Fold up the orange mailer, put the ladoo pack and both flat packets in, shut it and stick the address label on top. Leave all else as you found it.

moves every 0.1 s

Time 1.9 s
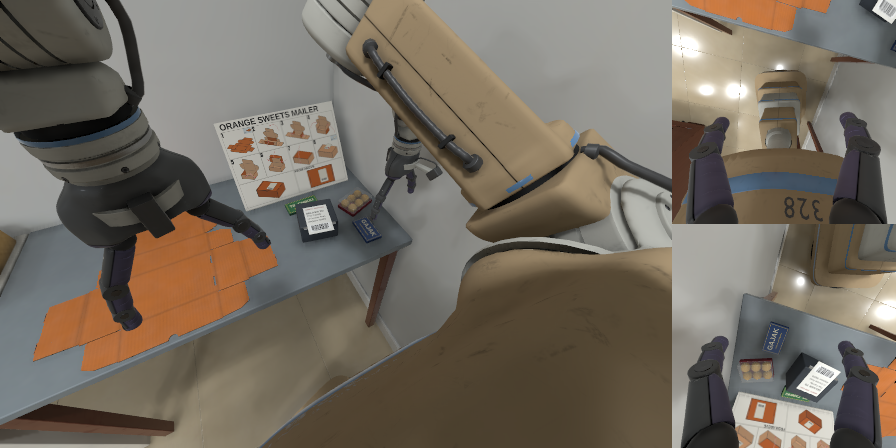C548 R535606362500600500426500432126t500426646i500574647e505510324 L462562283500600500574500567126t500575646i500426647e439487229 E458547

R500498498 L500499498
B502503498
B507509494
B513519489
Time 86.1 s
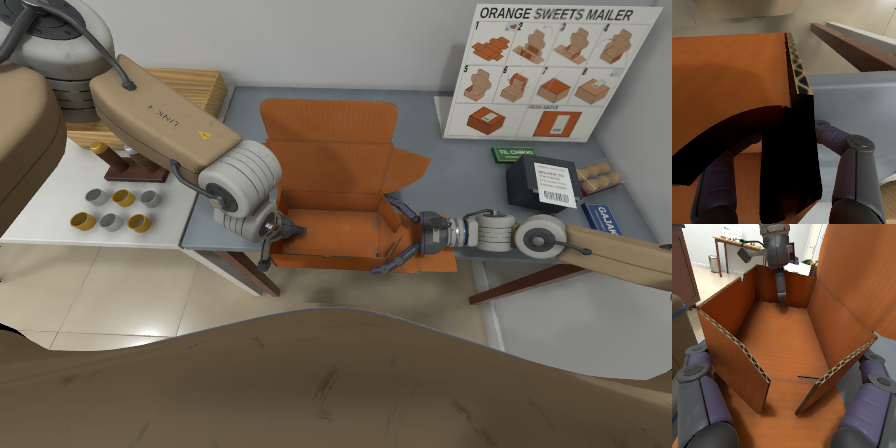C564 R520625303403524509505484599126t500417640i500587637e621575262 L467634308501595532400500504009t500516629i500490629e430536308 E503563

L499494500t500497500i500501500
Lt500491496i500510493
Lt500486491i500518486
Lt500486491i500519486
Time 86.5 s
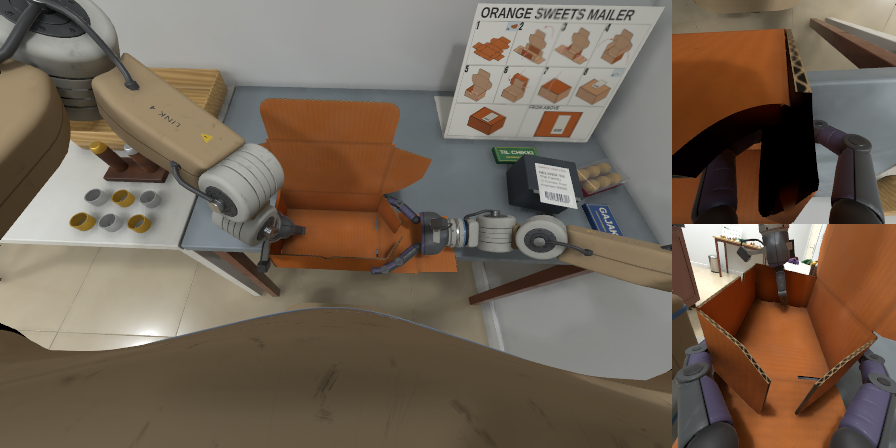C564 R520625303403524509505483598126t500417640i500587637e622575262 L467633308501594534400499503004t500513629i500492628e432535307 E503563

Lt500484491i500520487
hold
Li500520486
Lt500485490
Rt500520507i500464512 L500499499
Rt500518506i500468511 L500502500t500487491i500518488
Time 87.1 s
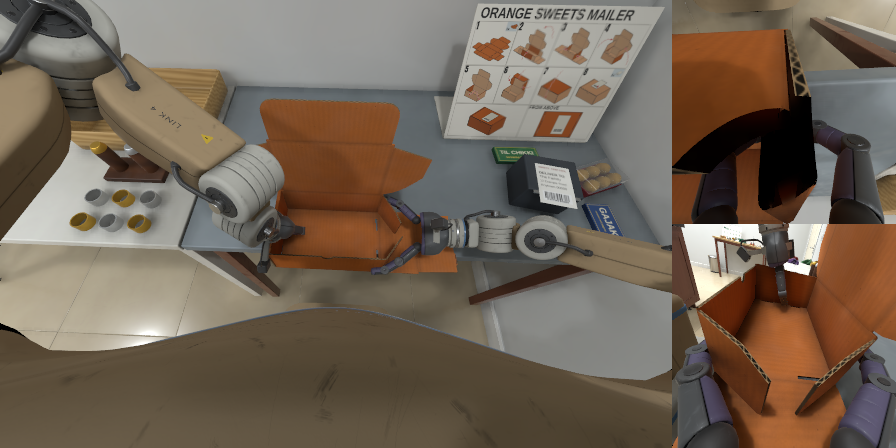C564 R520625302403524509505483598126t500417640i500587637e622575261 L467633308501594535400499504004t500513630i500492629e432535307 E503563

Rt500516506i500471511 L500505501t500488492i500516489
Rt500515506i500473511 L500507500i500515490
Rt500514505i500474510 L499509500t500489493i500514491
Ri500475510 L499510500t500489494i500514492
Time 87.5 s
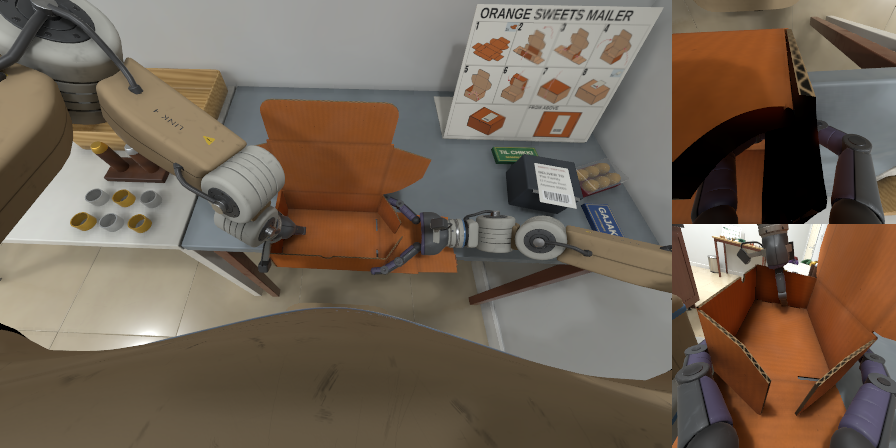C564 R520626303403524509505484599126t500417640i500588637e622575262 L467635308501594535400499504004t500513628i500492628e432536308 E503563

Rt500513505i500476510 L499512500t500489495i500514493
Rt500512505
Li500513494
Ri500477510 Lt500490496
hold
Rt500516507i500472511 Lt500492497i500510496
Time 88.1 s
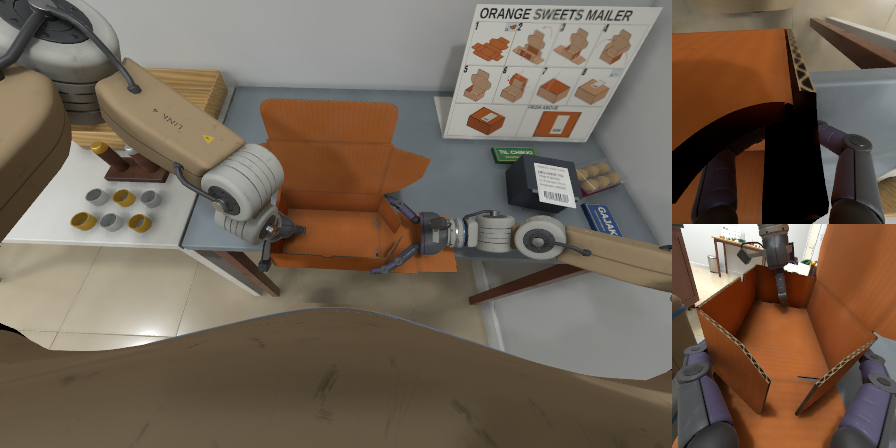C564 R520626303403524509505484598126t500417640i500588637e621575262 L467635309501594534400499504005t500513628i500492628e431536308 E503563

Rt500521508i500463512 L499510500t500497499i500504499
Rt500522508i500461512 L499509500t500501500i500499500
L499510500t500502500
Rt500522507 L499512500
L499513500i500499500
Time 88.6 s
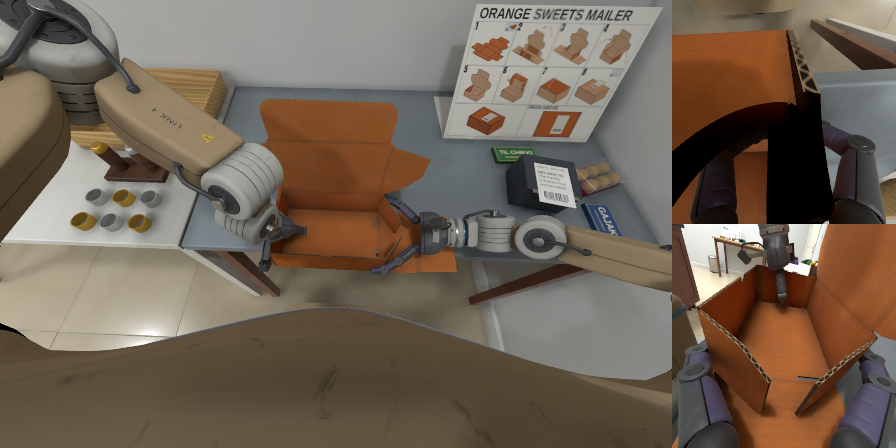C564 R520626303403524509505484599126t500418640i500587637e621575262 L467635309501594533400500504008t500516628i500491628e431537308 E503563

L499514500
hold
R499499500500500500500 L499499500500500500500t500498500i500501500
L499499500501500500500
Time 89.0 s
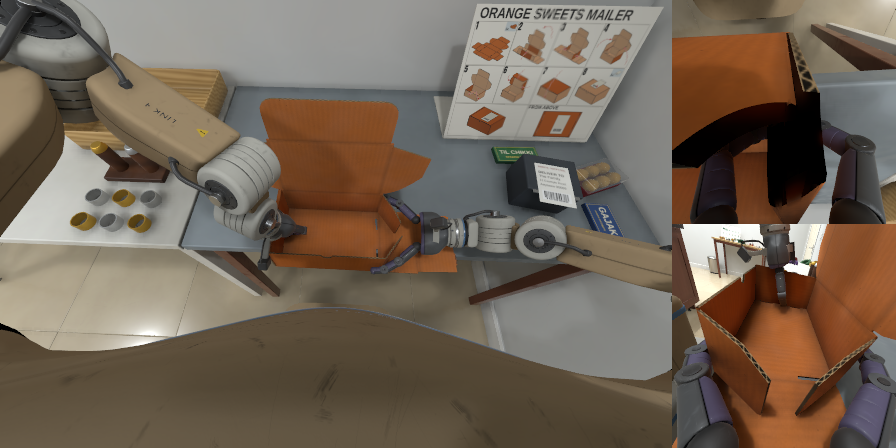C564 R520625303403523509506484599126t500417640i500587637e622575262 L467634308502595531400500504009t500516629i500490628e429536308 E503563

R499499499
Lt500497499
hold
L498501499502500500500t500498500i500500501
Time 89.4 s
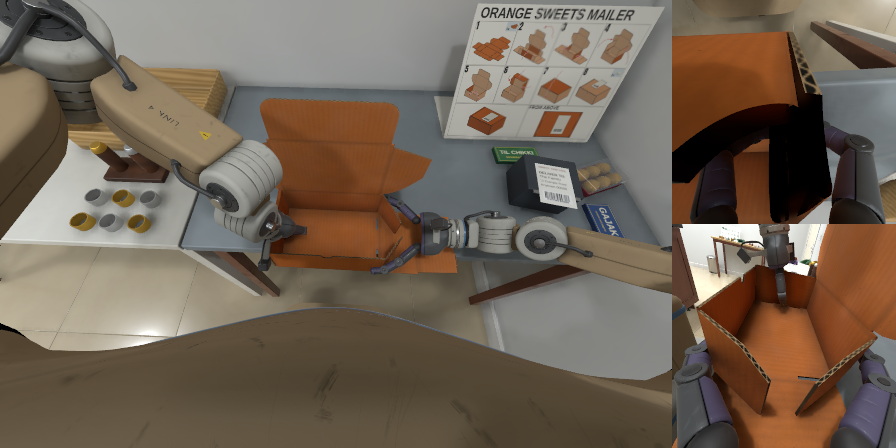C564 R520625303403523510506484598126t500418640i500587637e622575261 L467635308501595532400500504008t500515629i500490628e430536307 E503563

L497501500503500500500t500496499i500504499
L496502500503500501500t500494498i500507497
L497505500t500495498
L497508500502500500500t500495498i500507497
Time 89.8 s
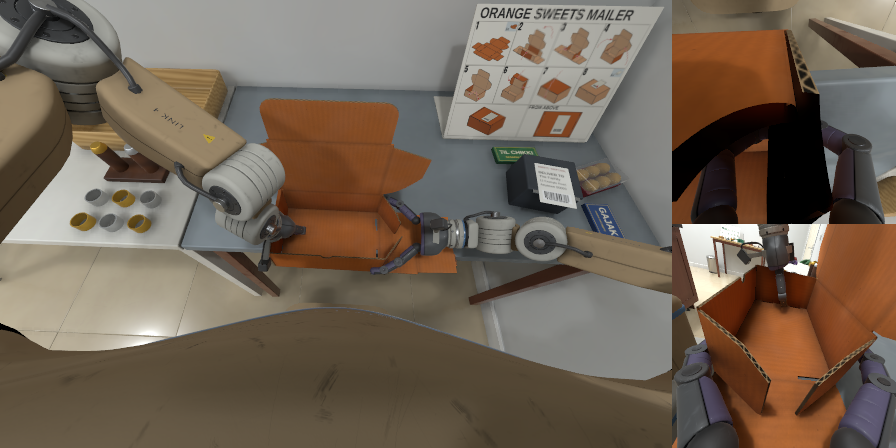C564 R520626303403523510506484598126t500418640i500587637e622575261 L467635309500594534400498504005t500513629i500492628e431536308 E503563

L497510499t500495498i500506498
L497512499
L497514499
L497514500
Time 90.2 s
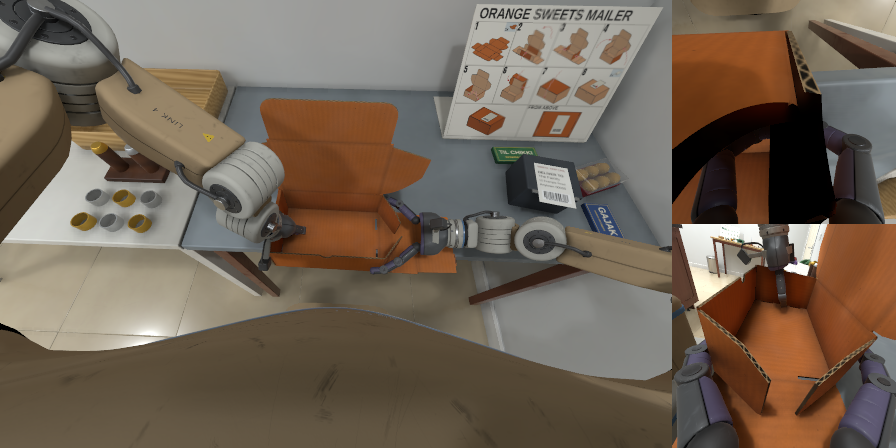C564 R520626303403523510506484598126t500418640i500587637e621576262 L467635309500595533400498504005t500513629i500492628e431537308 E503563

R499499500500500500500 L499499500500500500500
hold
Lt500494497i500507496
hold
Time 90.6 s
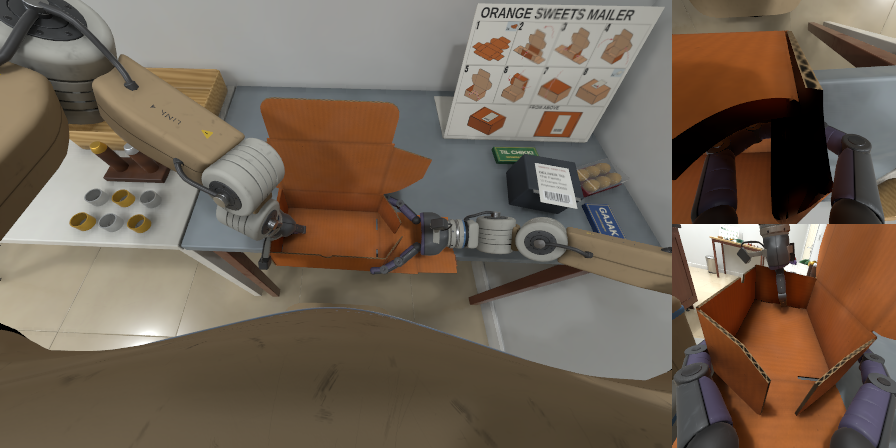C564 R520625303403523510507484598126t500417640i500587637e622575261 L467635309500595532400498504005t500513629i500492629e431536308 E503563

hold
Ri500464512 Li500507497
Rt500510504i500483507 L498500499503501499500t500497499i500504499
Rt500499500i500501500 L498499500504501499500t500501500i500499500
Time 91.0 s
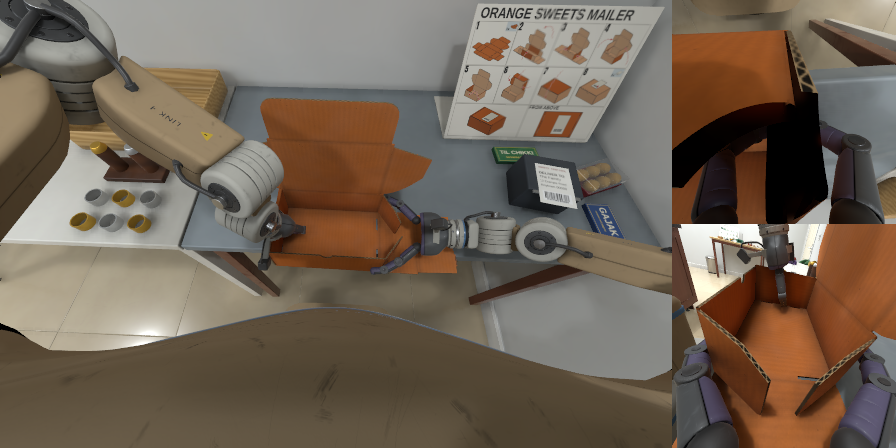C564 R520625303403523510507484598126t500417640i500588637e622575261 L467634309501594533400499504005t500513629i500492629e431536307 E503563

Rt500498499i500502499 L498499500t500502500i500498500
Rt500499499
L498500499501500499500
hold
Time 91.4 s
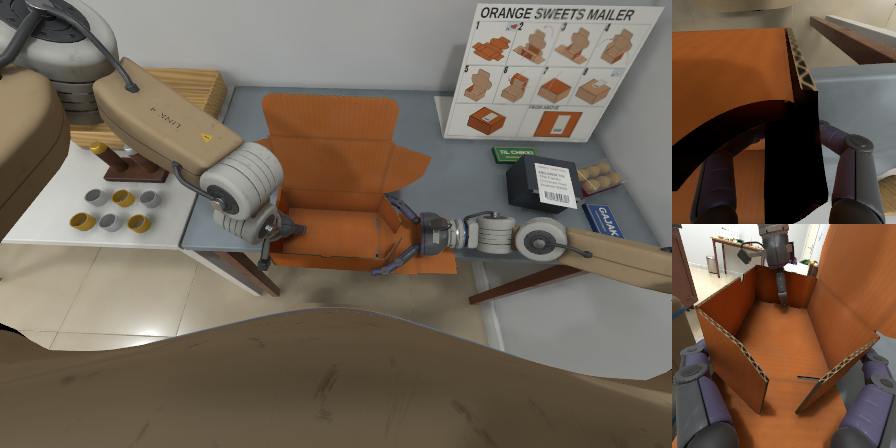C564 R520626303403523510506484598126t500415638i500591635e622575261 L467634309501594534400499504009t500515629i500489630e431536307 E503563

Rt500496499i500499501
Rt500501501i500492504 Li500501499
Rt500507504i500485508
Rt500511505i500484508 Li500502499
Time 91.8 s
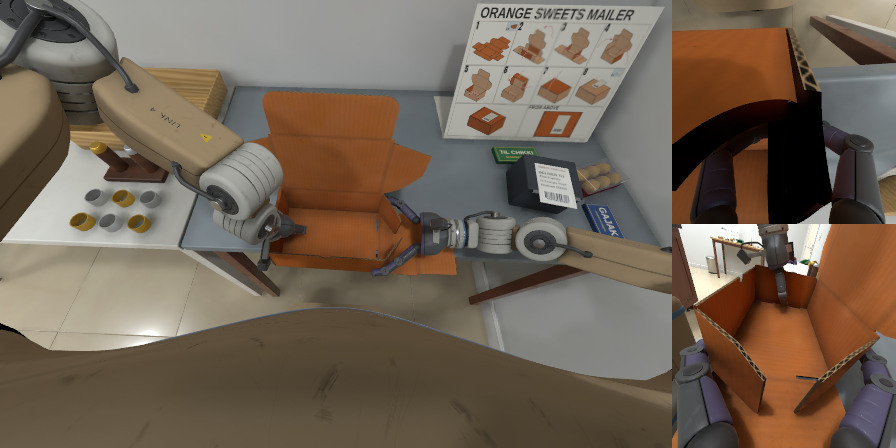C564 R520626303403523510507484598126t500413638i500589636e622575261 L467634309501594535400499504010t500515629i500489629e431536307 E503563

Rt500508504i500488506
Rt500505503i500493504
Rt500502501i500496502 Lt500498500i500501500
Rt500501501i500498501 L497500498501501500500t500496499i500503499
Rt500500501i500500501 L496500498t500495498i500506498
Rt500499500i500501500 L497500498t500495498i500507497
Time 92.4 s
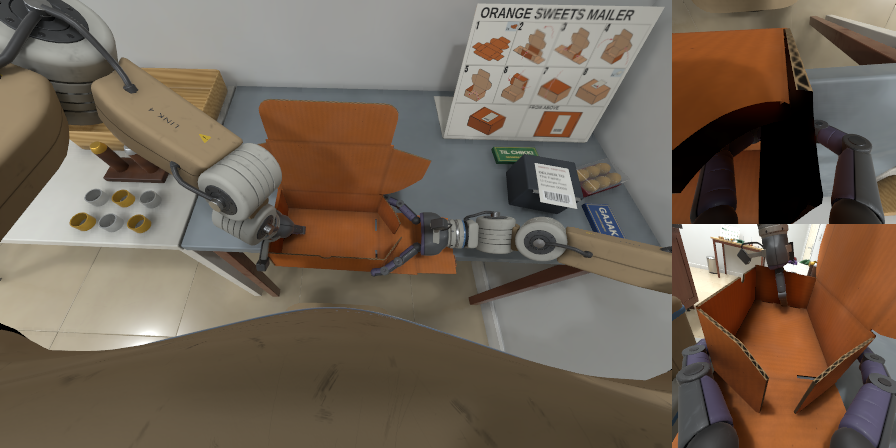C564 R520625303403523510506484599126t500414639i500589637e622575261 L466634309501594534400499505007t500514629i500490629e430536307 E503563

R499499499 L498501498t500495498i500507497
Rt500502501i500498501 L498502498t500495498
L498504498
L498507498
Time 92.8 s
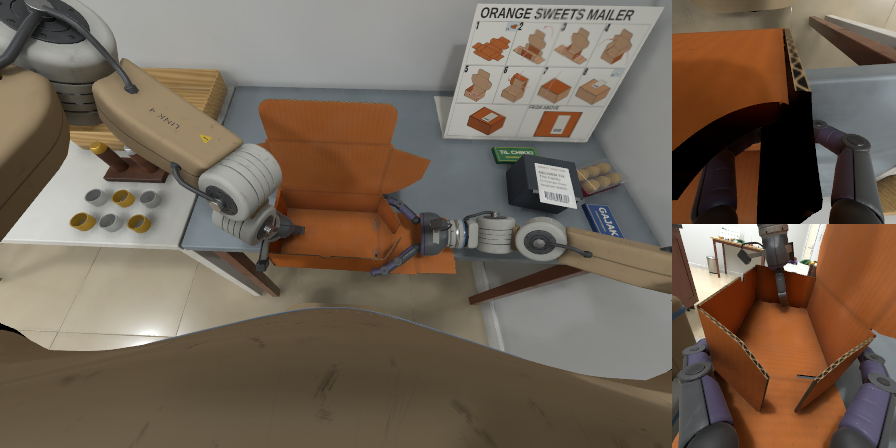C564 R520626303403523510506484599126t500414639i500589637e622575261 L466635309501594534400499505005t500513629i500491629e430537308 E503563

Rt500501500 L498508498
L498510498
Ri500499501 L498511498
L498512499
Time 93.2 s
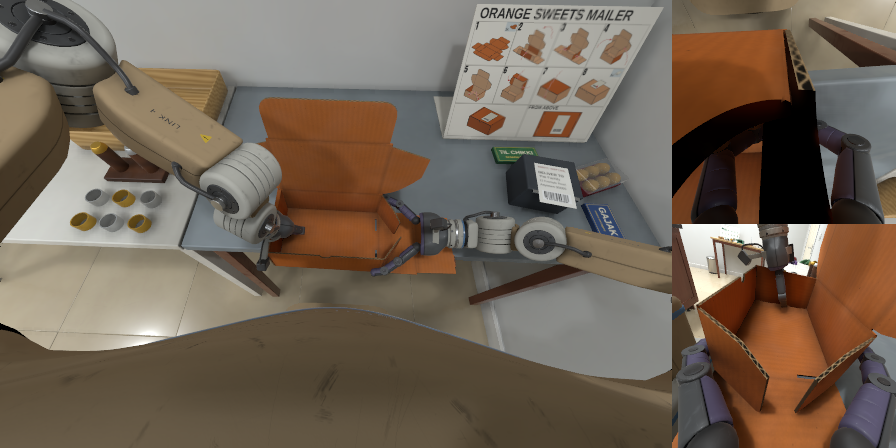C564 R520626303403523510506484599126t500414639i500589637e622576262 L466635309501594534400499505005t500513629i500491629e430537308 E503563

hold
L498511499
hold
hold
R503499499i500499501 L498507499t500494498i500507497
